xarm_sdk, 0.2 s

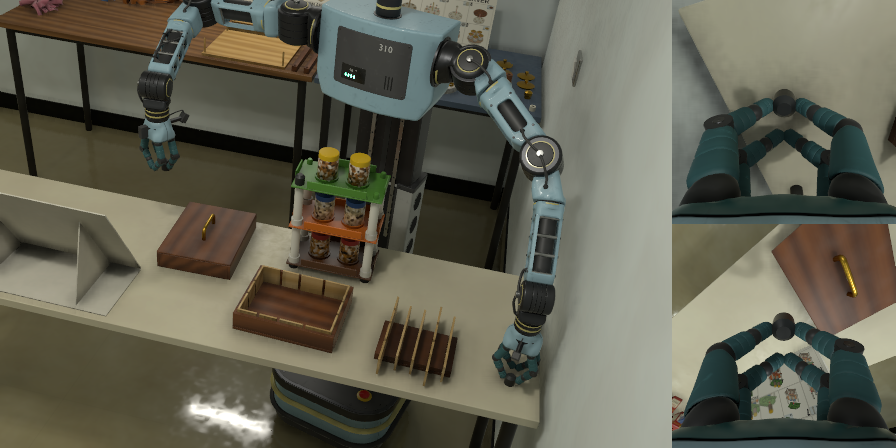R 372 -452 222, 0 0 -100, 30 95 0, 19, tips 19 -18 131, 19 18 131, -19 7 127, -19 -7 127. L 380 552 22, 0 0 -100, 3 -100 0, 19, tips 19 18 131, 19 -18 131, -19 -7 127, -19 7 127. Base. Camera 1725 663 1247, -76 -33 -56, -46 88 9
right.set_servo_cartesian([372.3, -451.9, 222.3, -179.8, 0.0, 162.6])
right.set_gripper_position(148)
right.move_thumb(19.0, -18.2, 131.0)
right.move_index(18.6, 17.5, 130.7)
right.move_middle(-18.6, 6.8, 127.3)
right.move_ring(-18.6, -6.9, 127.2)
left.set_servo_cartesian([380.3, 552.3, 22.1, 180.0, 0.0, 1.5])
left.set_gripper_position(148)
left.move_thumb(19.0, 18.0, 130.6)
left.move_index(18.6, -17.6, 130.8)
left.move_middle(-18.6, -6.8, 126.7)
left.move_ring(-18.6, 6.7, 126.7)
base.move(0.0, 0.0, 0.0)

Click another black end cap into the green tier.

right.set_servo_cartesian([372.3, -451.7, 222.5, -179.8, 0.0, 162.6])
right.set_gripper_position(36)
right.move_thumb(19.0, -9.3, 127.8)
right.move_index(18.6, 2.5, 125.2)
right.move_middle(-18.6, 4.7, 126.5)
right.move_ring(-18.6, -4.9, 126.4)
left.set_servo_cartesian([380.8, 552.8, 47.5, 180.0, 0.0, 1.5])
left.set_gripper_position(33)
left.move_thumb(19.0, 9.1, 127.8)
left.move_index(18.6, -2.5, 125.6)
left.move_middle(-18.6, -4.4, 125.8)
left.move_ring(-18.6, 4.3, 125.7)
